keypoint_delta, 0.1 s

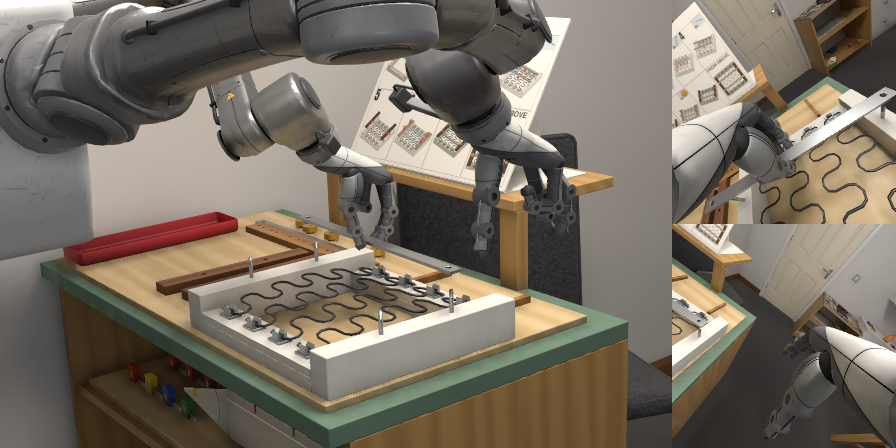R 186 357 1217, 0 100 0, 82 0 57, 104, tips 9 -10 133, 26 112 135, 7 113 135, -11 43 72. L 26 450 1560, 3 100 -2, -81 1 -58, 15, tips 16 -36 134, 25 -67 136, 7 -66 136, -11 -46 60. Base. Camera 592, -1 26 96, 100 5 0

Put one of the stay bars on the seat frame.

R500500500500500500500500500t500500500r500500501 L457499468512499507489500491t501481494i499510497m500510496r500500500 B500500500
